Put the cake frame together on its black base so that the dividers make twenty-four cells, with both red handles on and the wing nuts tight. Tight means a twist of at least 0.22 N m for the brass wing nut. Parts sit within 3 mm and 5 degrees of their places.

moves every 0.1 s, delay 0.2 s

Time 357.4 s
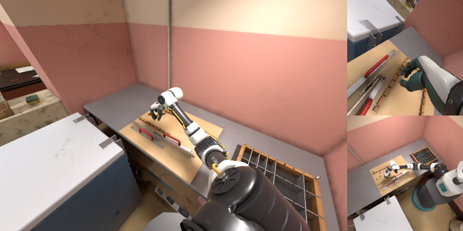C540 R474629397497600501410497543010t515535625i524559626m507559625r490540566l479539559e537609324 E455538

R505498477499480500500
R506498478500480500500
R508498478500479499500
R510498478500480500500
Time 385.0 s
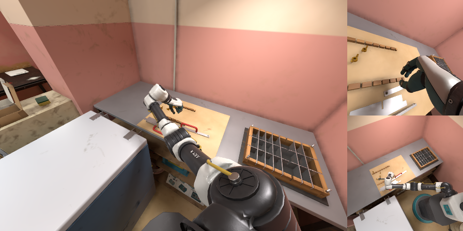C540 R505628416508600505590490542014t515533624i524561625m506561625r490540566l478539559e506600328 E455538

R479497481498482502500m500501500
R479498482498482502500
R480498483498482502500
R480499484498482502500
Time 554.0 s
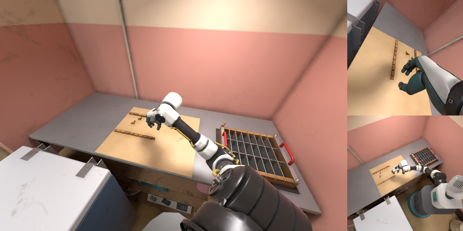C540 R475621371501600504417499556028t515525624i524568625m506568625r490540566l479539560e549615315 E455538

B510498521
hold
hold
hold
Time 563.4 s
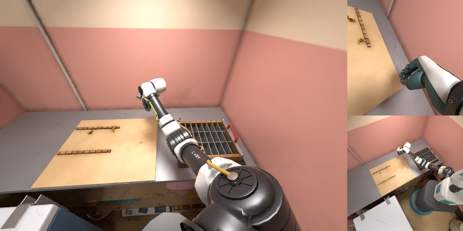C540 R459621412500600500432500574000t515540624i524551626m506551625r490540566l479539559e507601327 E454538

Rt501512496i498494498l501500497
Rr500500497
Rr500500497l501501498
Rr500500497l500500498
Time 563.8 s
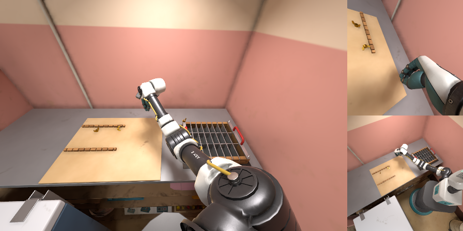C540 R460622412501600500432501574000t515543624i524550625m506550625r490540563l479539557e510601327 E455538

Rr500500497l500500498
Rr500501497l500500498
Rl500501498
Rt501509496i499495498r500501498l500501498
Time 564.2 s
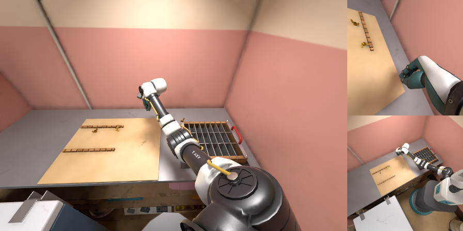C540 R459621412500600500432500574000t515543624i523550625m505550625r490540560l479540555e507601328 E454538

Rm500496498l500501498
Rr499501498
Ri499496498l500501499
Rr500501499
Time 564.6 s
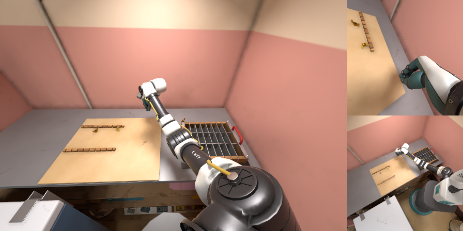C540 R460621412500600500432500574000t515543623i524550625m506550625r490541557l479541552e508601328 E455538

Rt500509497m500497499
Rt500504498i500502501m500497498r500501500
Rt499488502i501518504m499490487r500501501
Rt498465503i498538503m499488469r500499504l500499501
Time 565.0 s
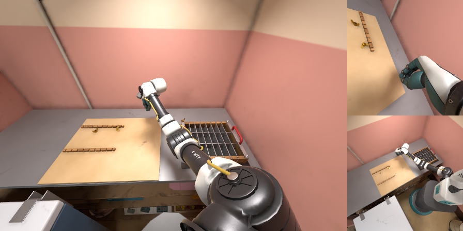C540 R460621412500600500432500574000t515543623i524550625m506550625r490542556l478542551e508601328 E455538

Rt497458502i495547499m499494458r500497505l500499503
Rt501462498i494533496m501504466r500499505l500499505
Rt502477497i495519495r500500503l501498507
Rt502486497i495509497r500500502l501499505
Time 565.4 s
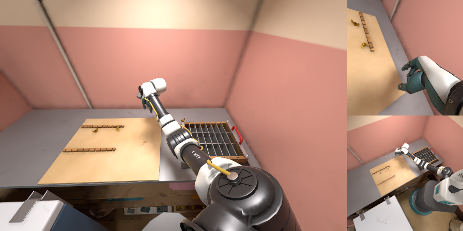C540 R460621412500600500432500574035t513512627i523587629m505538592r490541560l478541552e508601328 E455538

Rm500501498r500500502l501499503
Rt500498499i498502499m500500499r500500502
Ri499500500r500500502
Rr500500502 B504499508
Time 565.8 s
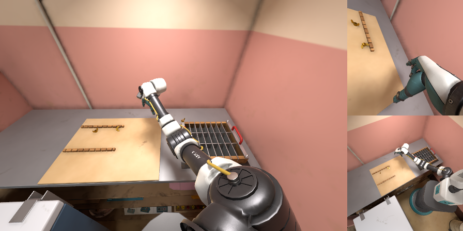C540 R460621412500600500432500574072t515488623i516605624m506544575r490541563l479539559e508601328 E455538

B511498525
B519498542
B523498550
B522498547
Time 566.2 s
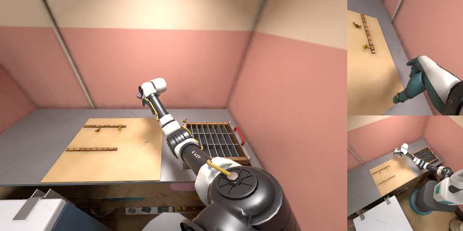C539 R459620413500600500432500574072t515488623i515606624m506544574r490541566l479539559e506601329 E454538

B516498535
B508499517
hold
hold
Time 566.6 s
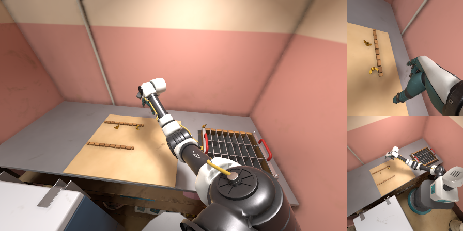C540 R460622411500600499432501574072t515488623i515605624m506544574r490541566l479539559e509601326 E455538

hold
hold
hold
hold
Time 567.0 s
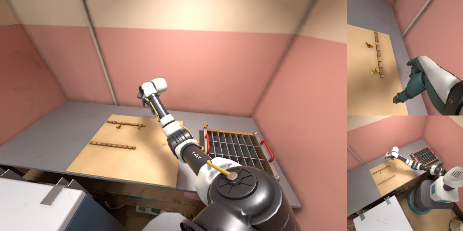C539 R460620412500600500432500574072t515488623i515605624m506544574r490541566l479539559e507602328 E455538

hold
hold
hold
hold
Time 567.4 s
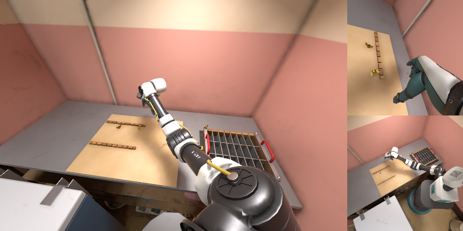C540 R460621412500600500432500574072t515488623i515605624m506544574r490541566l479539559e508601327 E455538

R499498498500499500500t500502501i500499501
R494498495501492499500t500518502i500489502
R489498491503485498500t500517501i500488501
R486498489504481497500t500512500i500486501
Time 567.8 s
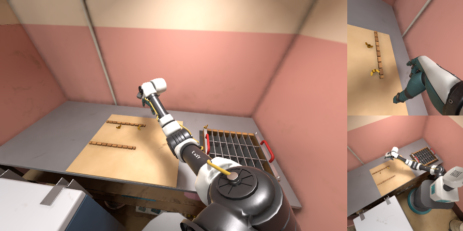C540 R460621412500600500432500573071t515488623i515605624m506544574r490541566l479539559e508601328 E455538

R486498488504480498500t500509500i500488500
R487498488504480498500t500514500i500488500
R487498489504480498500t500514500i500489500
R487498489504480498500t500510500i500488500
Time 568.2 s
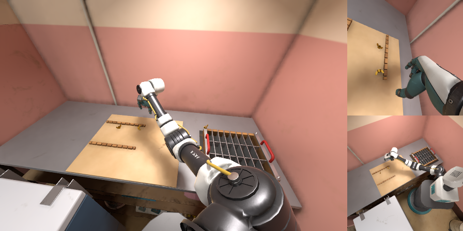C540 R455621409503600505416500555045t515506625i515587626m506544574r490541566l479539559e506601327 E455538

R486498488503480499500t500508500i500489500
R487498488504480499500t500502499i500495499m501500499
R487498489504480499500t500502500i500496500m501500500
R487499488504480499500t500501500i500497500
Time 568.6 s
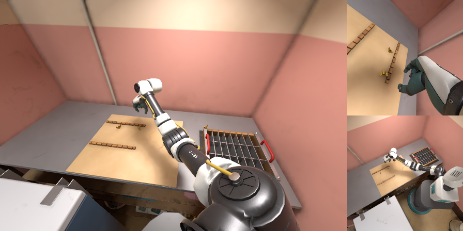C540 R449621405503599511404500529022t515521625i515573626m506544574r490541566l479539559e503599327 E455538

R488502489504481500500t501506499i501493499m500500499r500500498l500501499
R490513490503484500500t500502500i500498500m499500500r500499500l500501500
R492524492503488500500i499501500
R496532495501493500500m500500501r500500501l500500501
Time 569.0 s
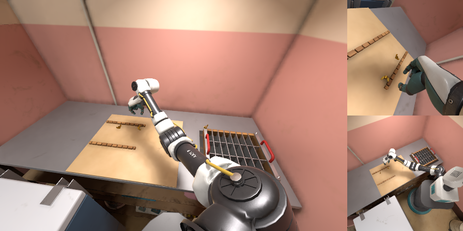C540 R444622401500598517400500501016t515524624i516567625m507544574r490541565l479539559e501598327 E455538

R499534498
R501535498i500501500
R500532498
R500520498
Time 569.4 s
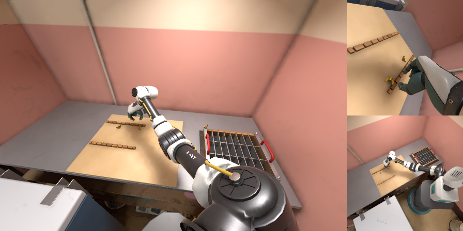C540 R442634400498598519401500489017t515525624i515568625m506544574r490540566l479539560e500600326 E455538

hold
hold
hold
hold
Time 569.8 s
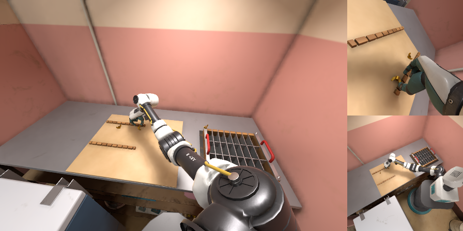C540 R442643399498598519401500489017t515525624i515569625m506544574r490540566l479539560e500602324 E455538

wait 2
R500502498
R499506498501499500500
R499509498
R499506499
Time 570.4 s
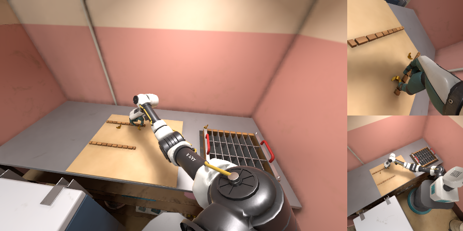C540 R442644399498598519401500489017t515525624i515569625m506544574r490540566l479539560e500602324 E455538

R500505499
R500504498
R500505498
R500504498
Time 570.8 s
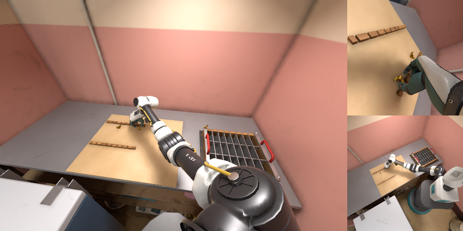C540 R441648400498598520401500489017t515525624i515569625m506544574r490540566l479539560e500602324 E455538

R500504499
R500504498
R500502498
hold
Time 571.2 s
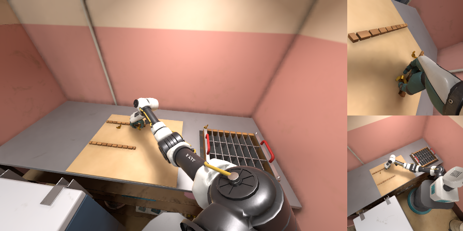C540 R441651399498598520401500489017t515525624i515569625m506544574r490540566l479539560e500602324 E455538

hold
Rt500505500i500496500
hold
Rt500506500i500495500
Rt500505500i500495500
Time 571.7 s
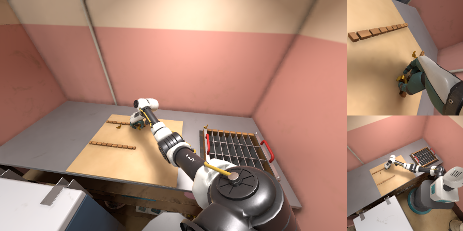C540 R441651399498598520401500489016t515526625i515568625m506544574r490540566l479539560e499602324 E455538

Rt500505500i500495500
Rt500505500i500494500
R501499499t500505500i501494500
Rt500505500i501493500
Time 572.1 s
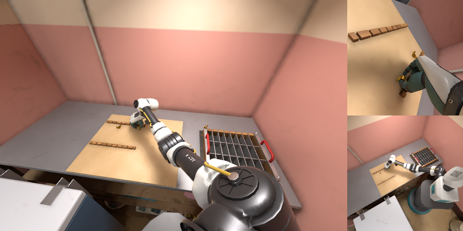C540 R441651399498598520401500489007t515532625i515564626m506544574r490540566l479539560e499602324 E455538

Rt500505500i501493500
R501500499500500500500i501492499
Rt500504498i501493497l500500499
Rt501509497i502490496m500500497r500500497l500500498
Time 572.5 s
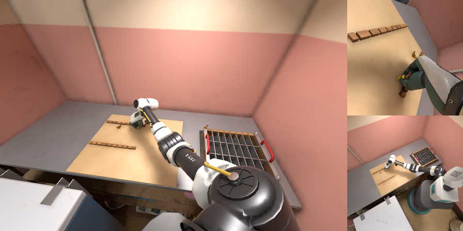C540 R441651400497598520401500489000t515537625i516559627m506544574r490540566l479539560e499602324 E455538

Rt502510496i502490496l501500497
Rt501510497m500500497r500500497
R502499498t501509497m500500497r500500497l501500498
Rm500500497l500500498
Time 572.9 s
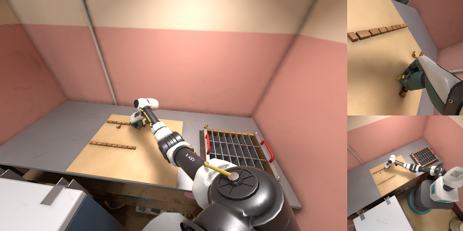C540 R441651400497598520401499488000t515538624i516557626m506544572r490540563l479540557e499602324 E455538

Rm500500497r500500497l500500498
hold
R500497497m500500497r500500497l500501498
R500495496
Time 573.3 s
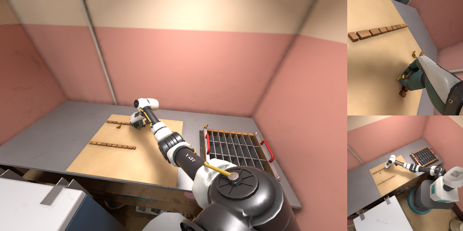C540 R441651400497598520401500489000t515538624i516557626m506544568r491540561l479540555e500602324 E455538

R499493495t501507498i501491498m500500497r499501498l500501498
R499490494t501505499i500494499m500501498
R500487493m500500501r499502501l500500501
R500484493i501495498r500501502
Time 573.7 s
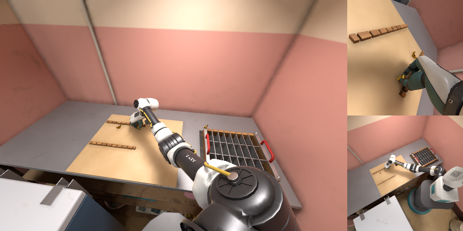C540 R441650399498598520401500489000t515538624i516557626m507544565r490540558l479541553e500603323 E455538

R500482493t501506498m500500503
R499481493
R499481493
R499483493
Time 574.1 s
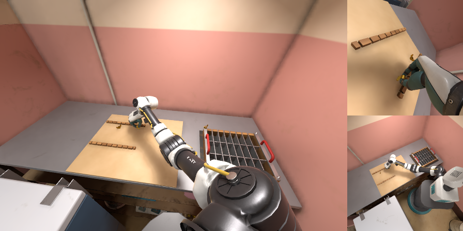C540 R441645396497598520401500488000t515537625i516557626m507544567r490542559l478541554e501605322 E455538

R500489495
hold
R500497499
hold
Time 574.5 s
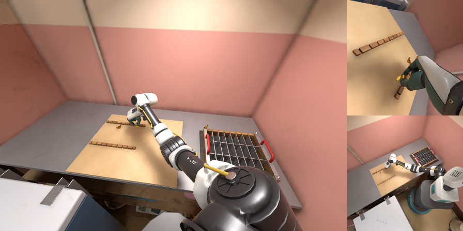C540 R441639394498598520401500489000t515537624i516557626m507544568r490542559l478541554e502606322 E455538

hold
hold
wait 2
B499503500
B496511500
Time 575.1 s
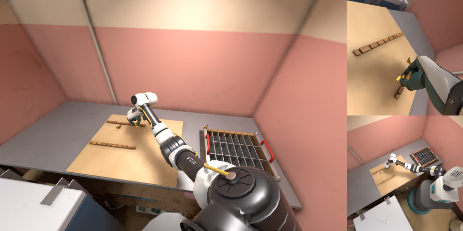C540 R441639394498598520401500489000t515537624i516557626m507544568r490542559l478541554e502606322 E455538

B491522499
B487533499
B484542498
B481549498
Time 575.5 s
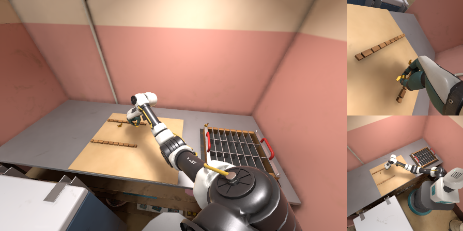C540 R440639393497598519401500489000t515537624i516557626m507544568r490542559l478541554e501606321 E455538

B480551498
B480551498
B483546498
B485540499
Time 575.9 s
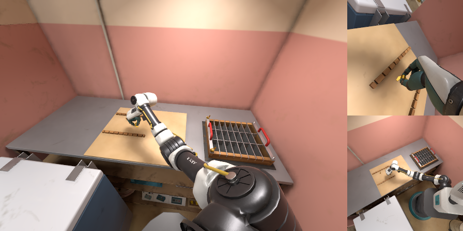C540 R441638394498598520401500488000t515537624i516557626m507544568r490542559l478541554e503606325 E455538

B488531499
B491521499
B496510500
hold
